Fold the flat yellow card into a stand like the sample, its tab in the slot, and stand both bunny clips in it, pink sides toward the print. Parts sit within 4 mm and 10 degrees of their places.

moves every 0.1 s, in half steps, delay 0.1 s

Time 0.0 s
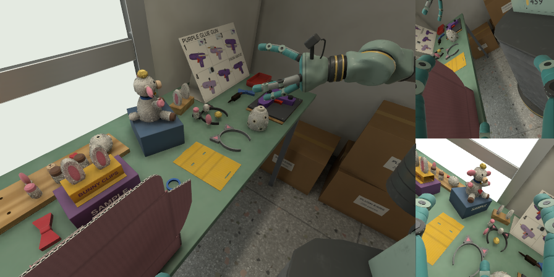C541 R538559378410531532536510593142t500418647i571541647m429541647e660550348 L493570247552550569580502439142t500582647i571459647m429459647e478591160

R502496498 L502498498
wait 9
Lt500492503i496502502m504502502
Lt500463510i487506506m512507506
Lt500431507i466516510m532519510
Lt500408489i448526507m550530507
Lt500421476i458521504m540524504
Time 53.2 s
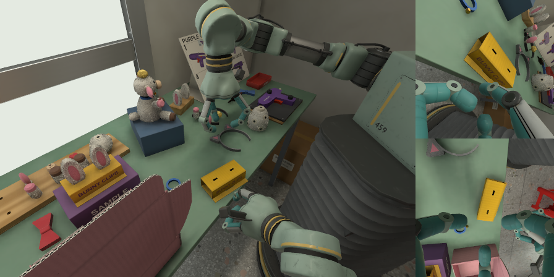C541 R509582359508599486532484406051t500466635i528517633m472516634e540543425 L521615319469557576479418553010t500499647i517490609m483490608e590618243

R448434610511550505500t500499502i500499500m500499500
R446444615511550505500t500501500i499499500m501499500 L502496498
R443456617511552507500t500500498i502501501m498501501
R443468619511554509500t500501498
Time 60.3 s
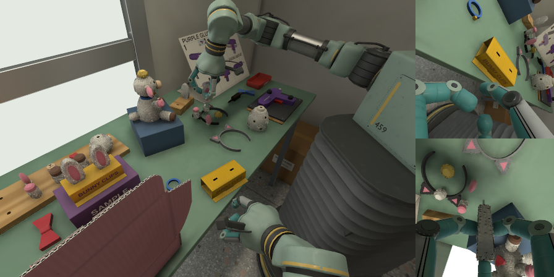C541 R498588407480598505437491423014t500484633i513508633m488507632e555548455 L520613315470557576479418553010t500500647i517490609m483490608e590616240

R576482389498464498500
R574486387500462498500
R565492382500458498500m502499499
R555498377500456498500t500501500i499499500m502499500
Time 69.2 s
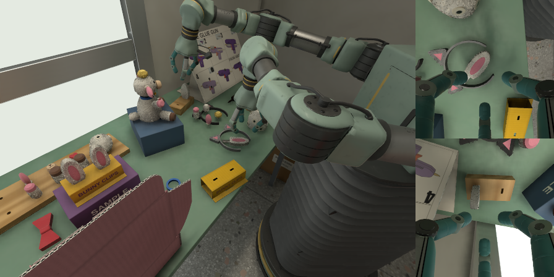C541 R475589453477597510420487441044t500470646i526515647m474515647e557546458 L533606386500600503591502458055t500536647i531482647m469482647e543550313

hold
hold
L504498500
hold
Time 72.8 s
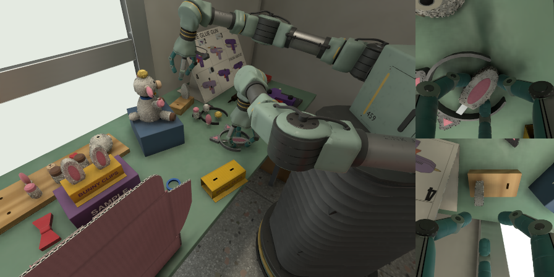C541 R473590455477597511419487443044t500470646i526515647m474515647e556547457 L532626388500600500588500453040t500527646i526484646m476487646e544562319

L502470498
L502458498i494505498m504500499
L504444498e500474502
L502432498
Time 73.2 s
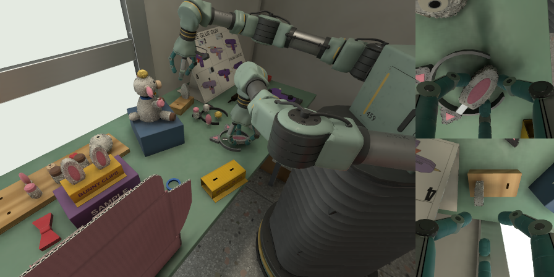C541 R473590455477597511419487443044t500470646i526515647m474515647e556547457 L532623388500600500588500453040t500527646i526484647m476487646e543559319

L502446498
L502466498
hold
hold
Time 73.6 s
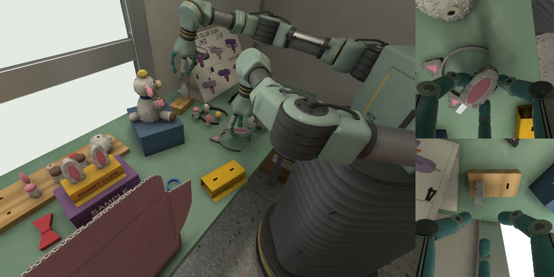C541 R473590455477597511419487443044t500470646i526515647m474515647e556547457 L532614388500600500588500453040t500527646i527485647m476486646e544555319

hold
L502478502510490499500
L501462508520480496500
L499464512529468493500
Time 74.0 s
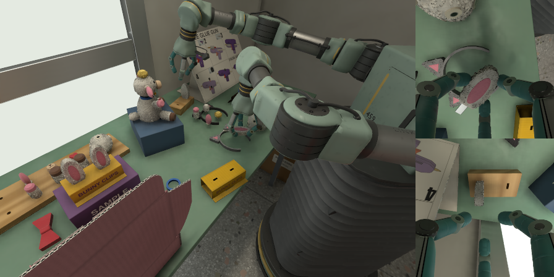C541 R473590456477597511419487443044t500470646i526515647m474515647e556547457 L532612389501600502589500455040t500527646i527485647m476486646e544554318

L499476512535462490500
L497482512539460488500
L493476511539458488500
L491470507539458486500
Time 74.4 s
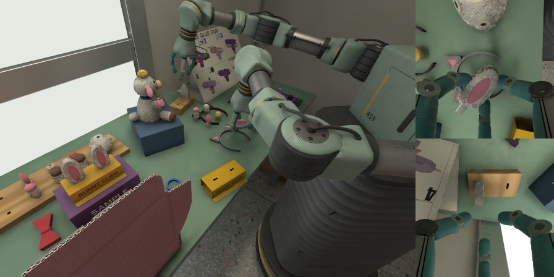C541 R473590455477597511419487443044t500470646i526515647m474515647e556547457 L532607392504597522597502475040t500527646i527485647m476486646e542559311

L488466503537458486500
L488466499536458484500e504560461
L486466498534458484500
L483466492534458482500
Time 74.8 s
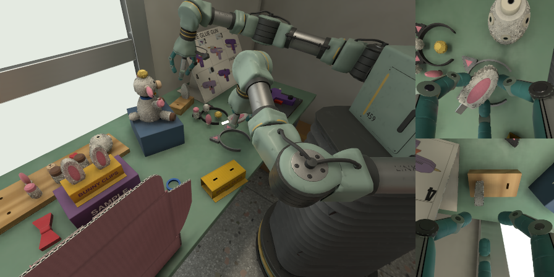C541 R473590455477597511419487443044t500470646i526515647m474515647e556547457 L530602393504590543600496499040t500527646i527485647m476486646e542568303

L481468488534456482500
L480468484534456480500
L478470480534456480500
L475474477534458480500
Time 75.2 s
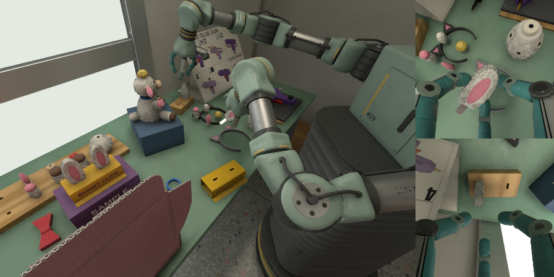C541 R473590455477597511419487443044t500470646i526515647m474515647e556547457 L526597392500580560596483522040t500527646i527485647m476486646e544578296

L475476471534458480500
L474480467534458480500e528572465
L474482461534458480500e532574466
L473484457534458478500
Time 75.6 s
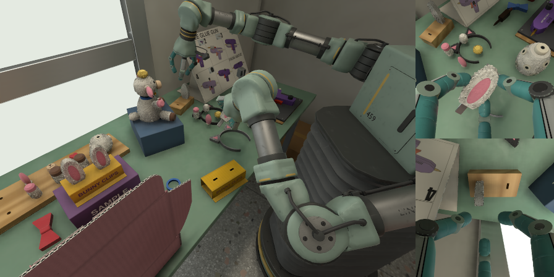C541 R473590455477597511419487443044t500470646i526515647m474515647e556547457 L521593388492567573585466540040t500527646i527485647m476486646e547588290

L473488453534458478500
L474490447534460478500
L474494443534460478500
L475498436536460478500
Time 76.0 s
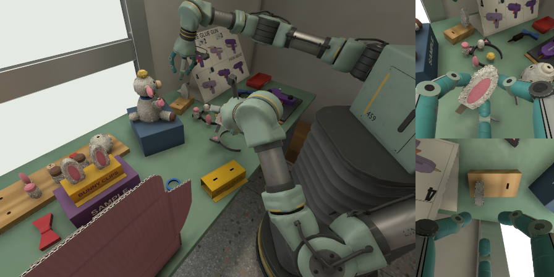C541 R473590455477597511419487443044t500470646i526515647m474515647e556547457 L516591380482554582569448550040t500527646i527485647m476486646e553600284

L474500432536460478500
L478504426536460480500e564580477
L479506422536460480500
L483510415538460480500
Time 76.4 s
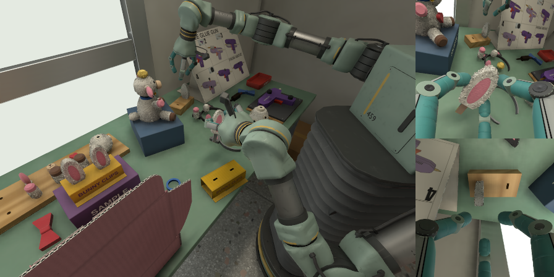C541 R473590455477597511419487443044t500470646i526515647m474515647e556547457 L511591371470542586552432551040t500527646i527485647m476486646e562611278

L484512411540462479500
L490514407540464479500
L493518402540464481500
L498538406538466484500e599574501
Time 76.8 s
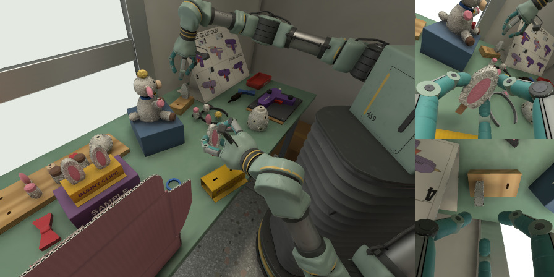C541 R473590455477597511419487443044t500470646i526515647m474515647e556547457 L508593357455527585532416544040t500527646i527485647m476486646e575624275

L501556417535472486500e602572509
L502550443523480491500e576550512
Le539526508
hold
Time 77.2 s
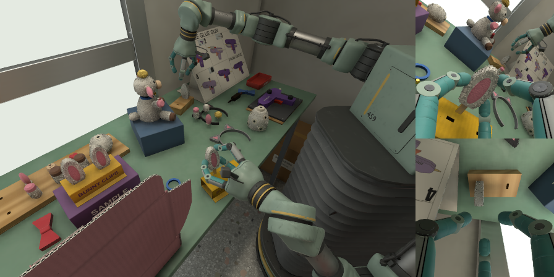C541 R473590455477597511419487443044t500470646i526515647m474515647e556547457 L507600342442514580517406529040t500527646i527485647m476486646e591635275

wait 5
L502496500
hold
Li493504497m503500499
hold
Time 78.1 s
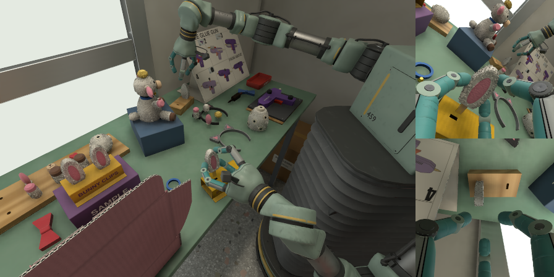C541 R473590455477597511419487443044t500470646i526515647m474515647e556547457 L507601342441514580517406529040t500527646i527485647m476486646e593637275

hold
L504502496
L505508491
L505512491
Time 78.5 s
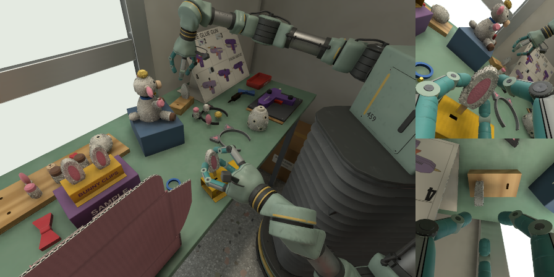C541 R473590455477597511419487443044t500470646i526515647m474515647e556547457 L507601342441514580517406529040t500527646i526485646m476486646e593637275

L505512493
L506512497
L506512497
L506514497
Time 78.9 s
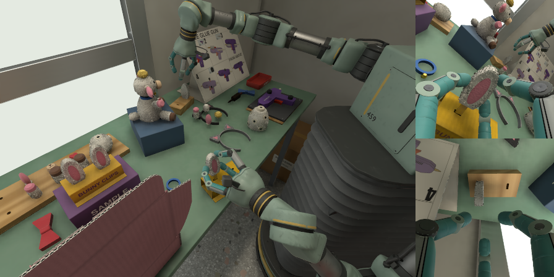C541 R473590455477597511419487443044t500470646i526515647m474515647e556547457 L508604341441514580517406529040t500527646i526485646m476486646e595637274

L506516497
L506518497
L506520497
L506520497
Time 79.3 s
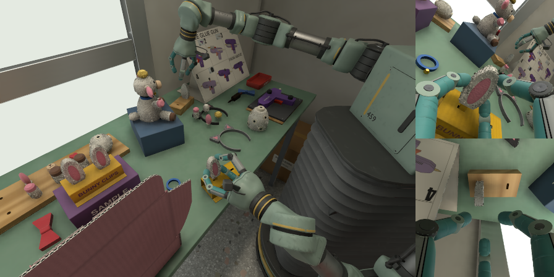C541 R473590455477597511419487443044t500470646i526515647m474515647e556547457 L508607340441514580517406529040t500527646i526485646m476486646e597639274

L506516497
L504510498
hold
hold
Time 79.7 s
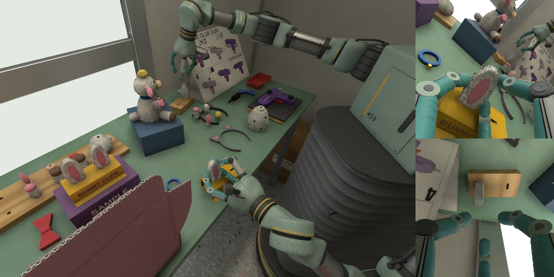C541 R473590455477597511419487443044t500470646i526515647m474515647e556547457 L509610340441514580517406529040t500527646i526485646m476486646e599639274

hold
L502498500
Lt500498500i495503499m503500500
Lt500499500i498501500m501500500
Lt500501500i501500500m499500500
Lt500502500i502499500m498499500
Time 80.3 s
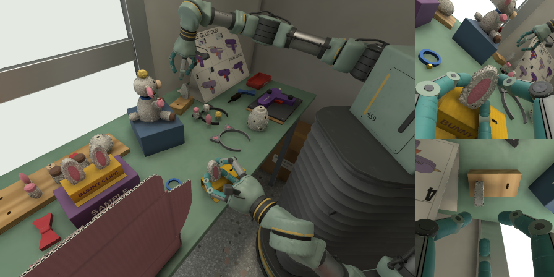C541 R473590455477597511419487443044t500470646i526515647m474515647e556547457 L509610340441514580517406529041t500527646i527484646m476486646e600640274

hold
hold
Lt500503500i502498500m497498500
L502494498t500504500i501499500
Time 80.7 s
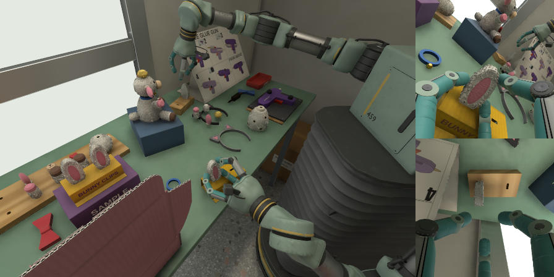C541 R473590455477597511419487443044t500470646i526515647m474515647e556547457 L509610340441514580517406529045t500529646i529484647m474485646e600640274

L502490498t500504500m497498500
L502488498t500504500i501500500m495497500
L504486498t500503500m497498500
L511488491t500503500i501499500
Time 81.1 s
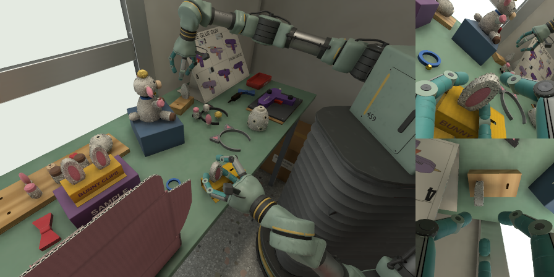C541 R473590455477597511419487443044t500470646i526515647m474515647e556547457 L509609340441514580517406529052t500534646i530483647m470483646e599639274

L518488480i501499500
L523484471
L528478463e513494474
L536466448e516490462
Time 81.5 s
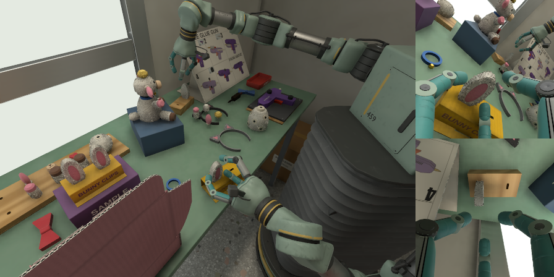C541 R473590455477597511419487443044t500470646i526515647m474515647e556547457 L511607337441514580517406529056t500536647i531482647m469482646e600639272

L545458431e522484447
L547452416e527478435
L548452410e529474430
L540460411e529474436
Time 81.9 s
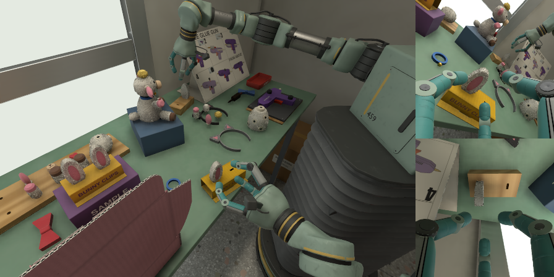C541 R473590455477597511419487443044t500470646i526515647m474515647e556547457 L518601326441514579517406529056t500536647i531482647m469482646e604637264

L531472420
L518484446
hold
L505496491
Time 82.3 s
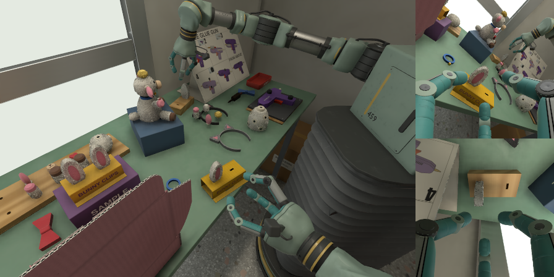C541 R473590455477597511419487443044t500470646i526515647m474515647e556547457 L523596314441514580517406529056t500536646i531482647m469482646e609633254

L502496498
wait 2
R506518501506506499500i498499499m502499499
R509540505508512497500t500504499i494497498m507497498
R509556505508512497500t500503500i497498500m503498500
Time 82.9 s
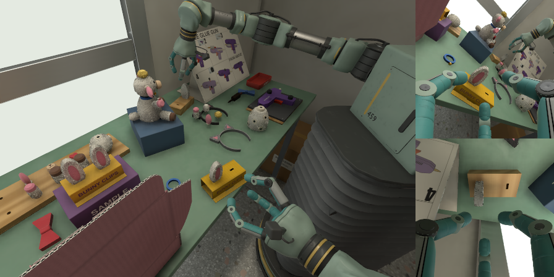C541 R473590455477597511419487444044t500470646i526515647m474515647e556548457 L523596313441514580517406529056t500536646i531482647m469482646e610633253

R507558505t500502500i498499500m502499500
R506554503t500503499i496498499m504498499
R506550503t500501500i499500500m501499500
R504542504t500503499i495497498m505497498
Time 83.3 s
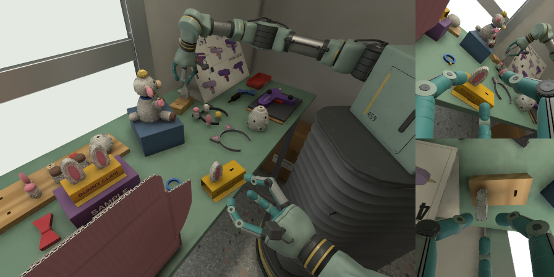C541 R474601456479596516415490448036t500473646i522513646m478513646e556553458 L523596313441514580517406529056t500536646i531482647m469482646e610633253

R504532502t500499500i500500501m500500501
R504520502t500503500i496497499m504498499
Rt500499501i503502501m497502501
Rm497502501
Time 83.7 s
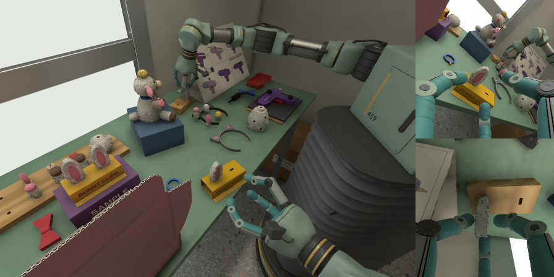C541 R474607457479596516415490448031t500475645i520511645m481511646e556557459 L523596313441514580517406529056t500536647i531482647m469482646e610633253

Rt500502501i499499501m501499501
Rt500504501
Rm504498500
Rt500505500i496498500m504498500
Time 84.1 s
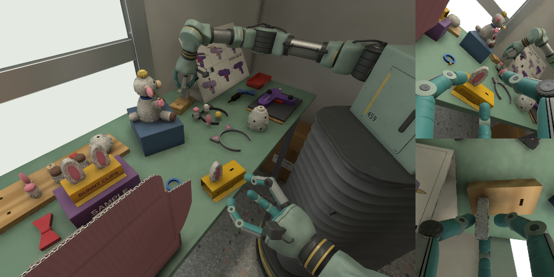C541 R474607457479596516415490448029t500477647i520511646m481511647e556557459 L523596313441514580517406529056t500536646i531482647m469482646e610633253

Rt500506499i496498500m504498500
Rt500506499i496498500m504498500
Rt500505500i496498500m504497500
Rt500504500i496498500m504497500
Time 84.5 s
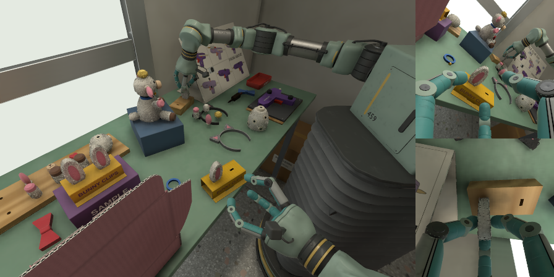C541 R474608457479596516415490448019t500483646i515509646m485509647e556557459 L523596313441514580517406529056t500536646i531482647m469482646e610633253

Rt500499500i500499500m504497500
Rt500502499i498498499m502499499
Rt500505498i494496497m506497497
Ri494497497m504499497
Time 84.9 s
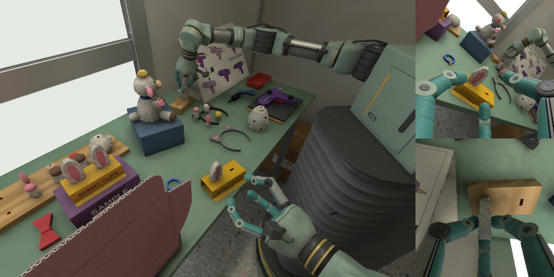C541 R474607457479596516415490448015t500484647i515508647m487507647e556557459 L523596313441514580517406529056t500536646i531482647m469482646e610633253

Rt500504498m503499498
Ri496497498
Rt500503499
hold
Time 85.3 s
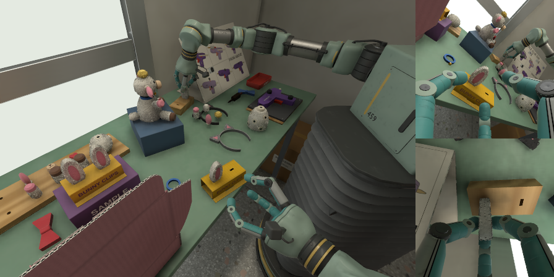C541 R474607457479596516415490448014t500486646i513508647m488507646e556557459 L523596313441514580517406529056t500536646i531482647m469482646e610633253

hold
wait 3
Ri495496497m504498498
hold
Rt500504498
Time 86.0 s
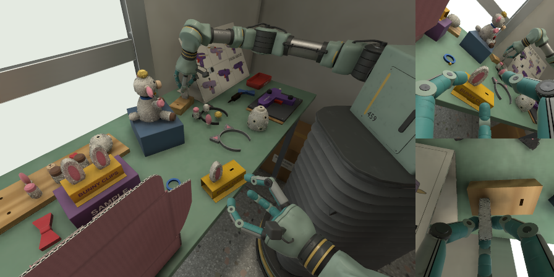C541 R474607457479596516415490448014t500486647i514508647m488507646e556557459 L523596313441514580517406529056t500536646i531482647m469482646e610633253

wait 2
R502482502m504497498
R502464500
R504440496
R507422487500498500500
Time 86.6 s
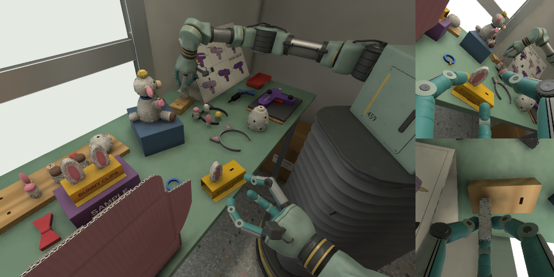C541 R474606457479596516415490448013t500486646i514508646m488507646e556556459 L523596313441514580517406529056t500536646i531482647m469482646e610633253

R515406470502490498500
R521398453504480496500
R526412441507466491500
R528434441511452487500
